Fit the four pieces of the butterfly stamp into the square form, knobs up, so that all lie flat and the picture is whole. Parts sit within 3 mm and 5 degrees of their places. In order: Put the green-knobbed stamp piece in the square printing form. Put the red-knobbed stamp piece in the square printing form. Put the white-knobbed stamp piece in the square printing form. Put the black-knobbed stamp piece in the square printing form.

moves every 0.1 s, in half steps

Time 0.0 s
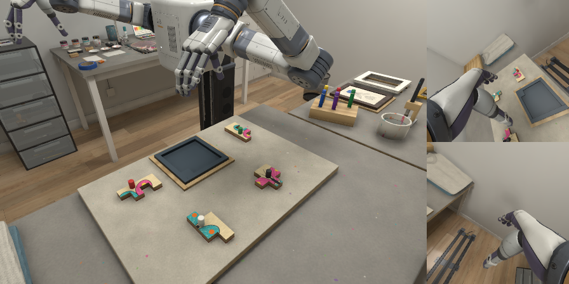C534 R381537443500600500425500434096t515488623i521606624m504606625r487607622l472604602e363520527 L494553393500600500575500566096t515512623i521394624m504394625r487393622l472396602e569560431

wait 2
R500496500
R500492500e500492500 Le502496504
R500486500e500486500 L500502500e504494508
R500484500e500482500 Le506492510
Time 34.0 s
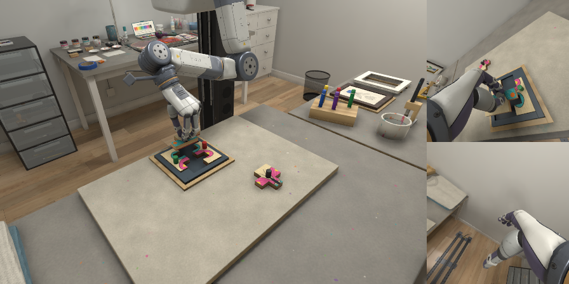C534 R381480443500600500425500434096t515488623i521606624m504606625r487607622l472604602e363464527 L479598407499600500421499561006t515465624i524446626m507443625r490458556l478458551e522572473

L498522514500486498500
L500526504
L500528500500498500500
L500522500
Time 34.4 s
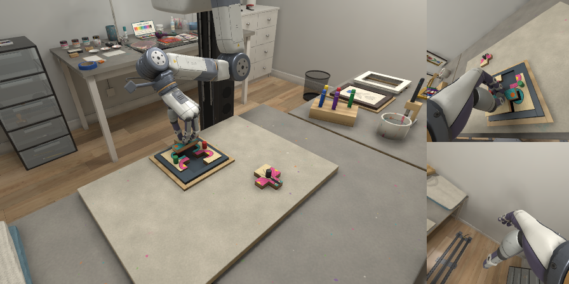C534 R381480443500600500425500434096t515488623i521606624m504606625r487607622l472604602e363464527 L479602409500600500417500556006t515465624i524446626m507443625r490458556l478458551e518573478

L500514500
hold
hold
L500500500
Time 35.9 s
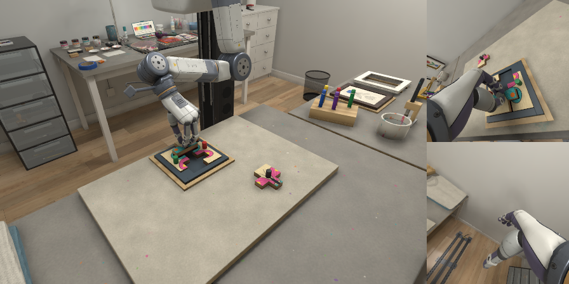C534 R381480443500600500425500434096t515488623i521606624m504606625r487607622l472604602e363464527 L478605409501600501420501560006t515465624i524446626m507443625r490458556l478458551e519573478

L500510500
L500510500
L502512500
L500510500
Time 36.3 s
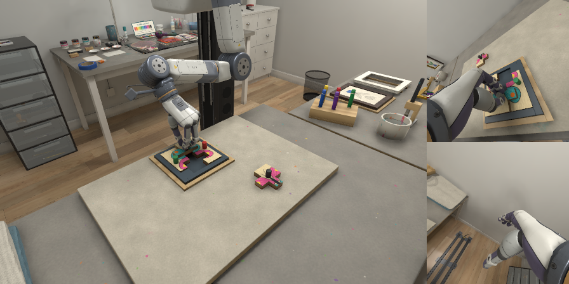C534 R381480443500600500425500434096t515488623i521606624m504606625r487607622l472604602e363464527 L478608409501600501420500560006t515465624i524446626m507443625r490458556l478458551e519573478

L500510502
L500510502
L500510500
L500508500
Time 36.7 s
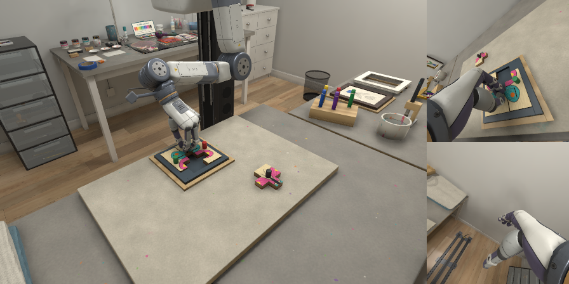C534 R381480443500600500425500434096t515488623i521606624m504606625r487607622l472604602e363464527 L478609409501600501420500560006t515465624i524446626m507443625r490458556l478458551e519573479

hold
L500502500
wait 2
L500500500t500492498i499503499m499504499r500499500
Lt500499500i500501500m500501500r500499500
L500498500t500502500i500498500m500498500r500501500
L500496500t500504500i500496500m501496500r500501500
L500490500t500507499i501489499m500492499r500501501l500501501
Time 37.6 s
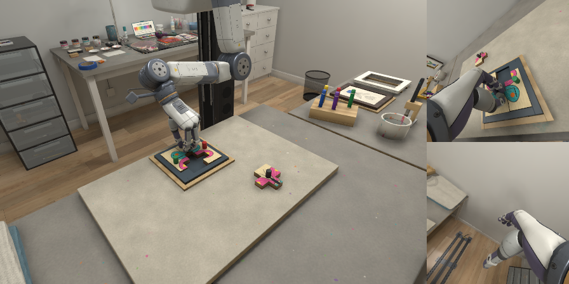C534 R381480443500600500425500434096t515488623i521606624m504606625r487607622l472604602e363464527 L478610409501600501420500560010t515468625i524444626m506441626r490458556l478458551e519573479

L500482500t500507500i500488500m500492500r500500504l500502504
L502472498t500503500i499492500r500501504l500501503
L506466496500504500500i499498500m500498500r500501506l501501505
L520474490500512500500l501501504
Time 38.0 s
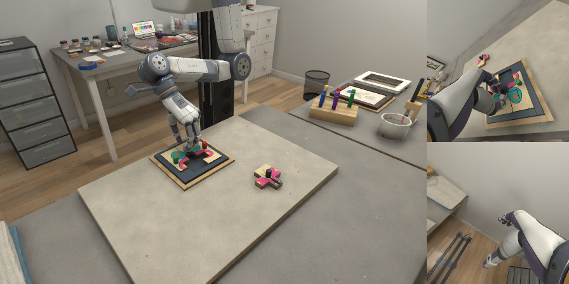C534 R381480443500600500425500434096t515488623i521606624m504606625r487607622l472604602e363464527 L479604409501600500420500561026t515474624i524433626m507433625r490460561l478460555e519573478

L538488483500520500500r500500504l501501504e554488493
L561498471500526500500e578480494
L579500462500528500500r500500502e592472498
L591500458500530502500e598464502
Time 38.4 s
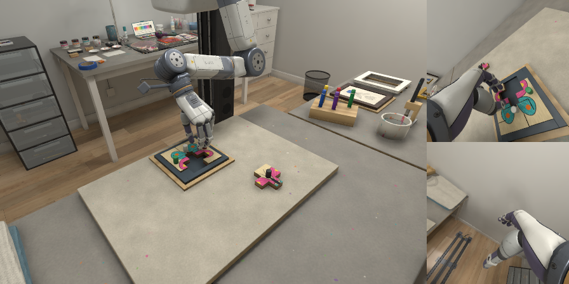C534 R381480443500600500425500434096t515488623i521606624m504606625r487607622l472604602e363464527 L490603403501600501432500573025t515473624i524433625m507433625r490460565l479461559e533569477

L597500456500530502500e600458504
L599500454498530500500e598452504
L597500452498530500500
L599500452500532500500
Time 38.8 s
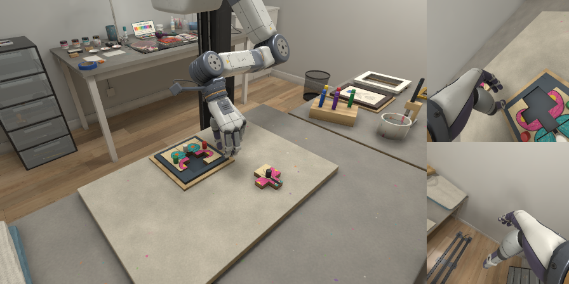C534 R381480443500600500425500434096t515488623i521606624m504606625r487607622l472604602e363464527 L507603395500600500447500584025t515473624i524433625m507433625r490460566l479461559e553560477

L599498452500530500500
L595498456498530500500
L587500458498530502500e562438499
L571504467500528500500e552444495
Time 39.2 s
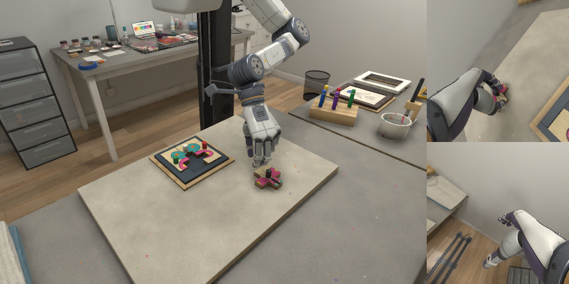C534 R381480443500600500425500434096t515488623i521606624m504606625r487607622l472604602e363464527 L529603384500600500469500595025t515473624i524433625m507433625r490460566l479461559e567548477

L551508475500524500500e536458493
L528510487498516500500e518476498
L514508492
L504506500
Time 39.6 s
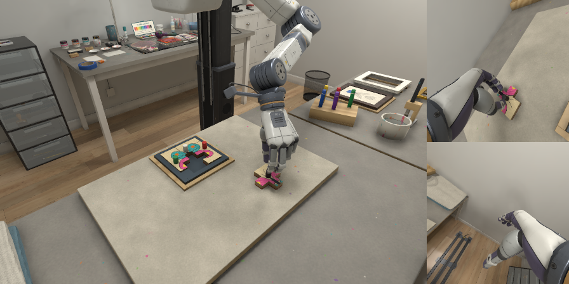C534 R381480443500600500425500434096t515488623i521606624m504606625r487607622l472604602e363464527 L536605380500600500481500598025t515473624i524433625m507433625r490460566l479461559e572542476

L500504502500500500500
hold
hold
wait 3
L500508500
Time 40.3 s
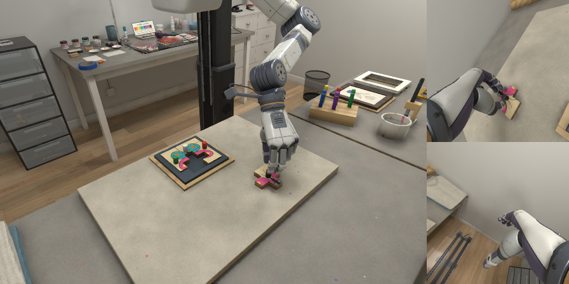C534 R381480443500600500425500434096t515488623i521606624m504606625r487607622l472604602e363464527 L536605381500600500481500598025t515473624i524433625m507433625r490460566l479461559e572542477

L500518500t500495500i500505500m500505500
L500526500
L500528500t500495500i500506500m500505500
L500522502t500496500i500506500m500505500
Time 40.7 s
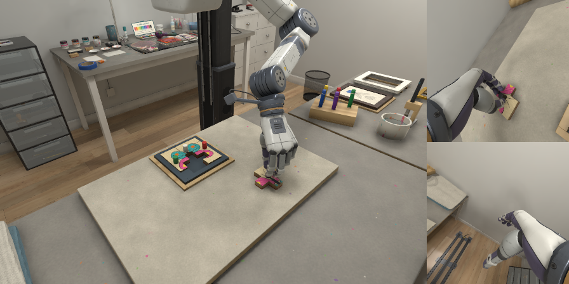C534 R381480443500600500425500434096t515488623i521606624m504606625r487607622l472604602e363464527 L536609381500600500481500598017t515469624i524437626m507437625r490460566l479461559e570544477

L500516500t500496500i500506500m500505500
Lt500496500i500506500m500505500
Lt499500500m499500500
Lt500495498i499502499m499501499r500500499
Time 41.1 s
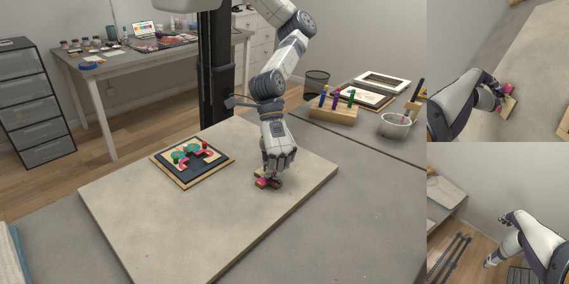C534 R381480443500600500425500434096t515488623i521606624m504606625r487607622l472604602e363464527 L536611381500600500481500598009t515467625i524444626m506442626r490460566l479461559e570545477

Lt501489496i499503498m500503498r500500497l500499498
Ll501500497
Li499505498m500504498r500500497l501500497
Lt501492498r500500497l501499498
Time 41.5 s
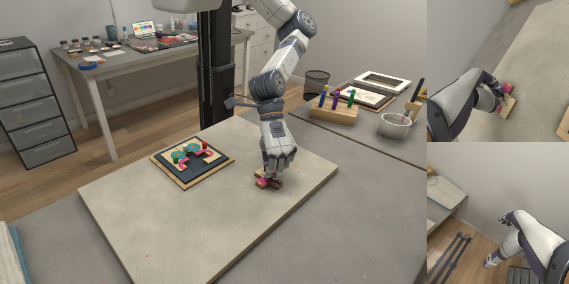C534 R381480443500600500425500434096t515488623i521606624m504606625r487607622l472604602e363464527 L536612381500600500481500598007t515464624i524443625m506442625r490460563l479461557e570545477

L500496500m500505498r500500497l501500498
L500488500r500500497l500500498
L498474500500506500500t501491497r500500497l500500498
L496458502500516500500l500500498
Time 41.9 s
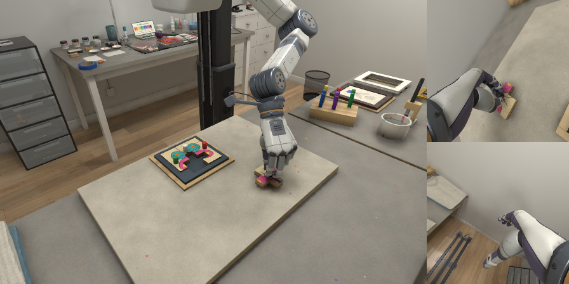C534 R381480443500600500425500434096t515488623i521606624m504606625r487607622l472604602e363464527 L536609381500600500482500598007t515465624i524444625m507442625r490460559l479460554e571543477

L490454504500526500500t501490497r500499498l500499498
L486464506500534500500m499505498
L482478508500540500500i499506498r500499498l500499499
L480490508500542500500r500499499l500499499e524460487
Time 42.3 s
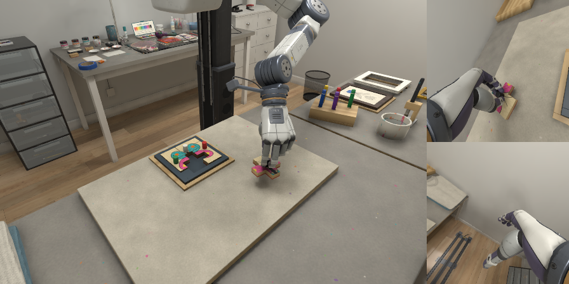C534 R381480443500600500425500434096t515488623i521606624m504606625r487607622l472604602e363464527 L534602382500600500501500600007t515465624i524444625m506442625r490459557l479460552e577534475

L478496508500540500500t501490497e510482494
L476500507500540500500t501489497r499499499l500499499e502496500
L476500509500540500500e500500500
L478500510502542500500e500500496
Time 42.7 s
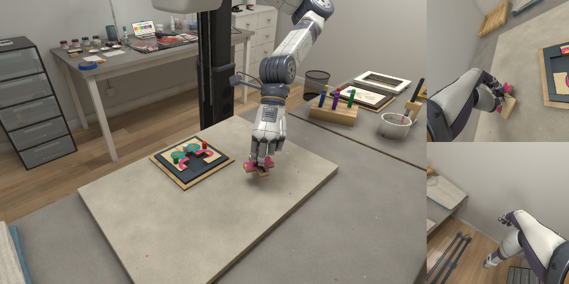C534 R381480443500600500425500434096t515488623i521606624m504606625r487607622l472604602e363464527 L529602383500600500532500595007t515464624i524444625m506442625r490458556l478458551e579531474

L478500510500542500500e498502494
L478500508500542502500e498500490
L476500507500540502500m500506498r500499500e498498486
L476498507500540500500i498506498e496500484
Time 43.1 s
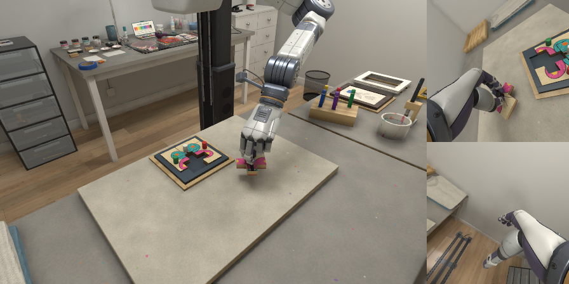C534 R381480443500600500425500434096t515488623i521606624m504606625r487607622l472604602e363464527 L524601385500600500558500581006t515464624i524444625m506442625r490458556l478458551e578531472

L476500509500542500500t501489496e498494478
L476500509500542500500
L478500508500542500500
L478500508500542500500
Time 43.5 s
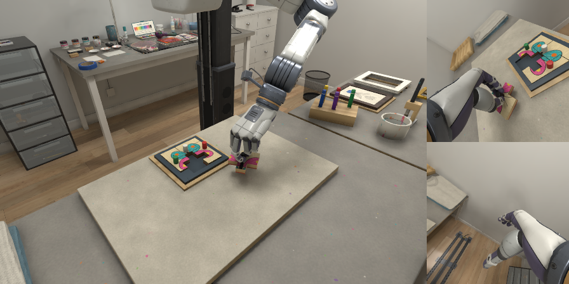C534 R381480443500600500425500434096t515488623i521606624m504606625r487607622l472604602e363464527 L519602387500600500579500561007t515464624i523444625m506442625r490457556l478458551e578529467

L478498508500542500500
L476498509500542500500
L476500509500540500500
L476500507500542500500
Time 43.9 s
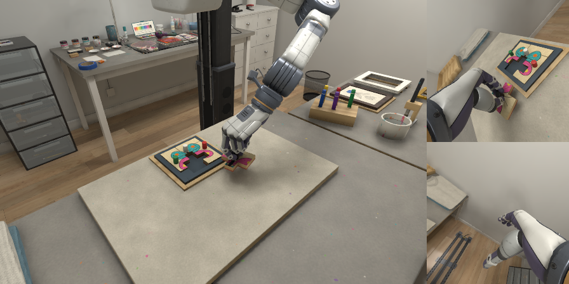C534 R381480443500600500425500434096t515488623i521606624m504606625r487607622l472604602e363464527 L514601389500600500594500535007t515464624i523444625m506442625r490457556l478458551e577529461

L478500508500542500500
L478500508500540500500
L478500510500540500500
L478500510500540500500
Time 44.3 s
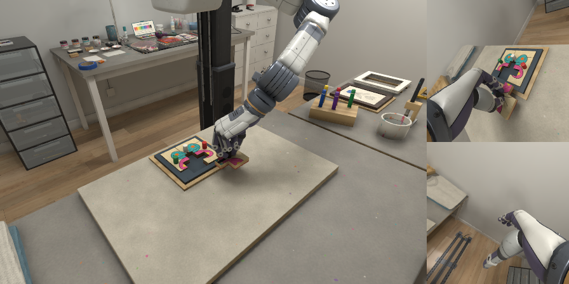C534 R381480443500600500425500434096t515488623i521606624m504606625r487607622l472604602e363464527 L510601391500600500600500507007t515464624i523444625m506442625r490457556l478458551e574529455

L476500509500542500500
L476500507500542500500
L476500507500540500500
L478500508502540500500
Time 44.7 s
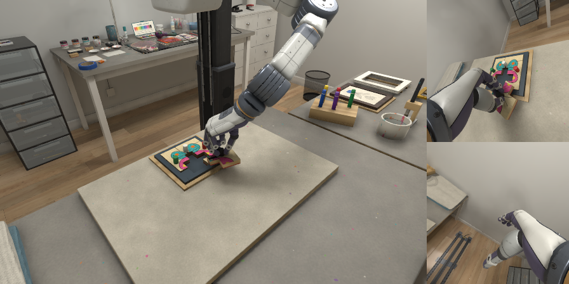C534 R381480443500600500425500434096t515488623i521606624m504606625r487607622l472604602e363464527 L505602392500600499597500478007t515464624i523444625m506442625r490457556l478458551e570529448

L478498510502542500500e479490458
L476498507500542500500t500489497m500506497
L476500507500540500500
L476500507500540500500
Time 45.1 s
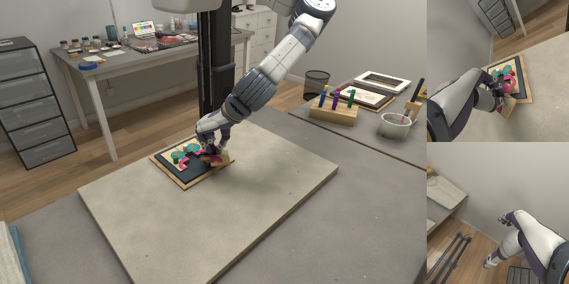C534 R381480443500600500425500434096t515488623i521606624m504606625r487607622l472604602e363464527 L500601394500600500587500450007t515465624i523444625m506442625r490457556l478458551e566528439

L478498508500540500500
L478500510500540500500
L478500510500540500500
L476500507500542500500
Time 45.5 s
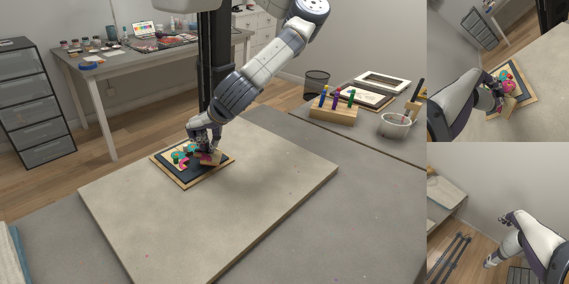C534 R381480443500600500425500434096t515488623i521606624m504606625r487607622l472604602e363464527 L495602396500600500569500428007t515465624i523444625m506442625r490457556l478458551e560529433

L476498507500542500500
L476500509500540500500
L478500510500540500500e467506475
L478502508500540500500e465506475
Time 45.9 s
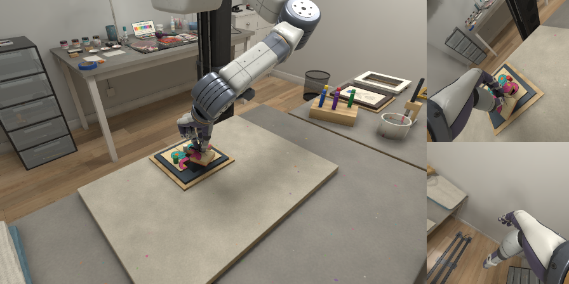C534 R381480443500600500425500434096t515488623i521606624m504606625r487607622l472604602e363464527 L491601398500600500549500413007t515465624i523444625m506442625r490457556l478458551e553531429

L482506506500540500500e462512479
L484514506500536500500e464518487
L490516504500526498500
L496512502500514498500
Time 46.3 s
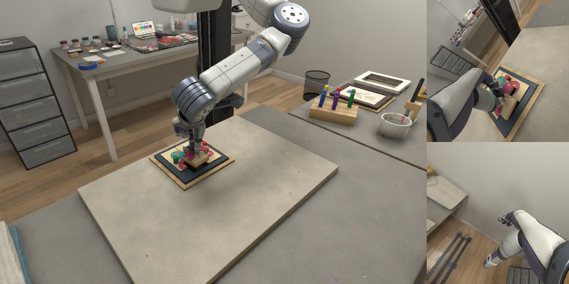C534 R381480443500600500425500434096t515488623i521606624m504606625r487607622l472604602e363464527 L487604399500600500522500402007t515465624i523444625m506442625r490457556l478458551e546533425

L498508502500506500500
L500504500
hold
hold
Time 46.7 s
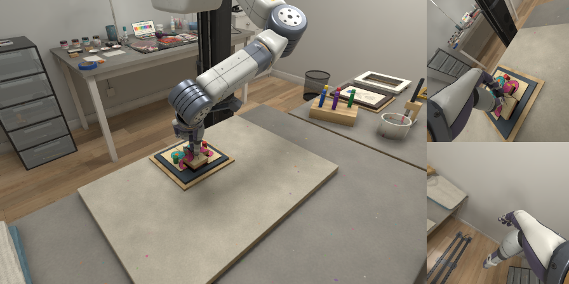C534 R381480443500600500425500434096t515488623i521606624m504606625r487607622l472604602e363464527 L487605399500600500519500402007t515465624i523444625m506442625r490457556l478458551e545534425

hold
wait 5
L500500500500502500500
L502502502500506502500
L502504502500508502500
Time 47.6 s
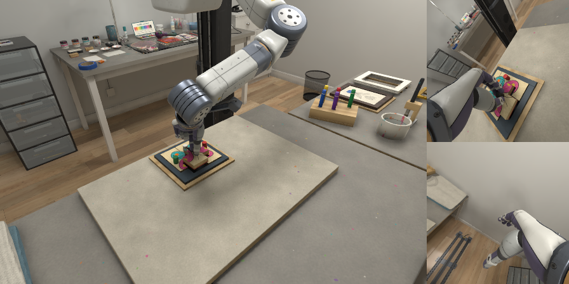C534 R381480443500600500425500434096t515488623i521606624m504606625r487607622l472604602e363464527 L487605399500600500519500402007t515465624i523444625m506442625r490457556l478458551e545534425

L502506500
L500506500
L500510500
L500512500
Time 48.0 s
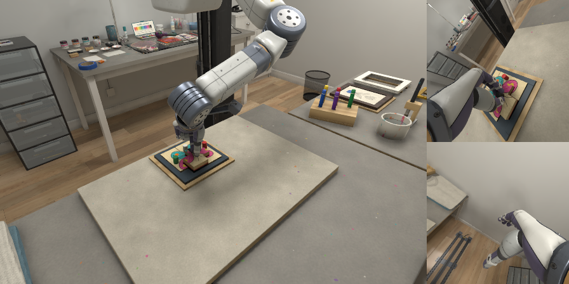C534 R381480443500600500425500434096t515488623i521606624m504606625r487607622l472604602e363464527 L488606399499600500516500401007t515465624i523444625m506442625r490457556l478458551e544535426

L500512500
L500510500
L500510500
L500510500
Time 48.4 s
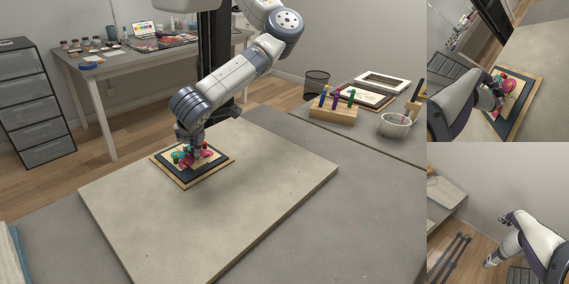C534 R381480443500600500425500434096t515488623i521606624m504606625r487607622l472604602e363464527 L488609399499600500516500401007t515465624i523444625m506442625r490457556l478458551e543536426

L500510500
L500506500
hold
hold
Lt500494498i500503499m500503499
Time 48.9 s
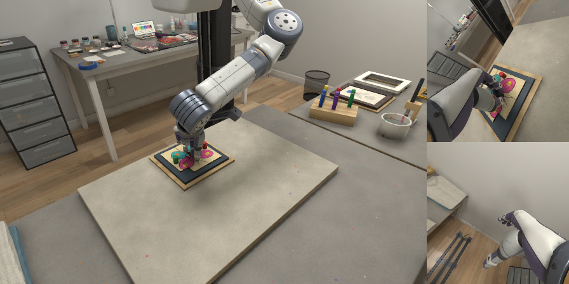C534 R381480443500600500425500434096t515488623i521606624m504606625r487607622l472604602e363464527 L487610399499600500516500401007t515465624i523444625m506442625r490457556l478458551e543537426

Lt500499500i500501500m500501500
L500498500t500502500i500498500m500498500
L500496500t500504500i500496500m500496500
L500490500t500510500i501487500m500489500r500501502l500501501
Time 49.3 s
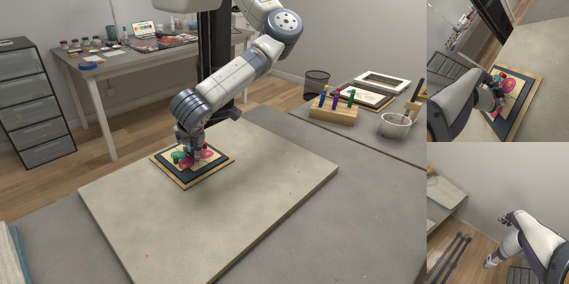C534 R381480443500600500425500434096t515488623i521606624m504606625r487607622l472604602e363464527 L487610399499600500516500401012t515467625i524442625m506440625r490457556l478458551e543537426

L500480500t500515500i500482500m500484500r500503503l501503503
L500462500t500511500i499487500m500488500r500502506l500501504
L500446498i499494500m500495500r500501504l500501503
L502436490l501501505
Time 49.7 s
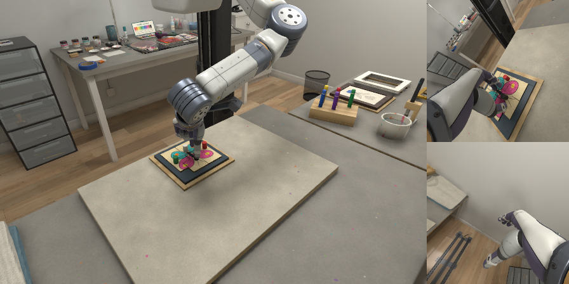C534 R381480443500600500425500434096t515488623i521606624m504606625r487607622l472604602e363464527 L487603399499600500516500401040t515481625i523426626m506425625r490460561l478460555e545533425

L504430480r500500502
L505428470r500500502l501500504
L505430464500500498500r500500502l500500502
L505440462r500500502
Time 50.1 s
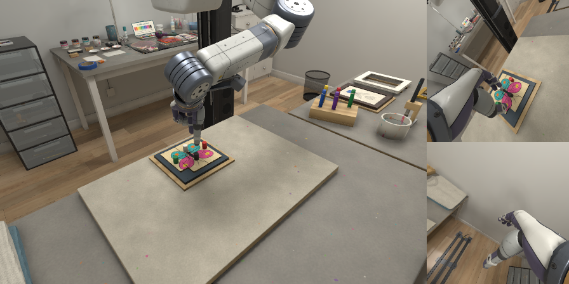C534 R381480443500600500425500434096t515488623i521606624m504606625r487607622l472604602e363464527 L488590394499600500516500401041t515481625i523426626m506426625r490460564l479461559e546527422

L505454466r500500502e492474480
L505474476e496476484
L504488486e498484490
L502496494e498494496
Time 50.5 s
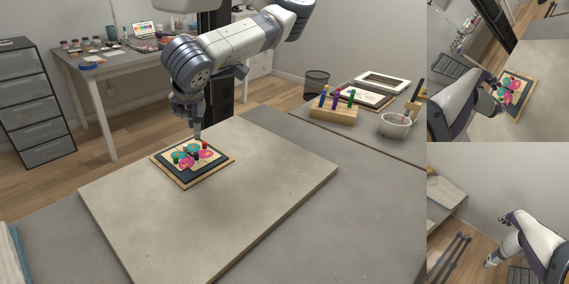C534 R381480443500600500425500434096t515488623i521606624m504606625r487607622l472604602e363464527 L489582388500600500516500401041t515481625i523426626m506426625r490460566l479461560e545523419

Le498498498
hold
hold
hold
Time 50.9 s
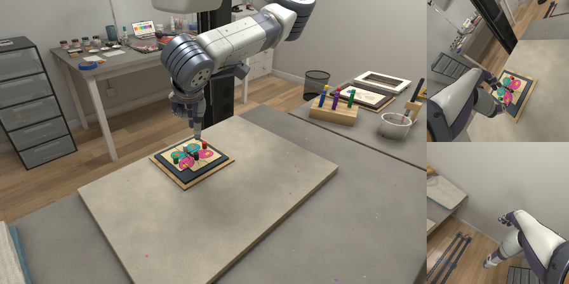C534 R381480443500600500425500434096t515488623i521606624m504606625r487607622l472604602e363464527 L489581388500600500516500401041t515481625i523426626m506426625r490460566l479461560e545523419

hold
hold
hold
hold
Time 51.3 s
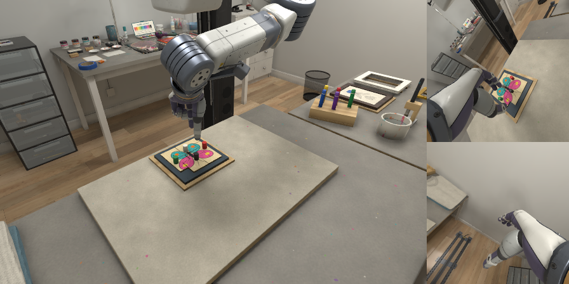C534 R381480443500600500425500434096t515488623i521606624m504606625r487607622l472604602e363464527 L489581388500600500516500401041t515481625i523426626m506426625r490460566l479461560e545523419

done
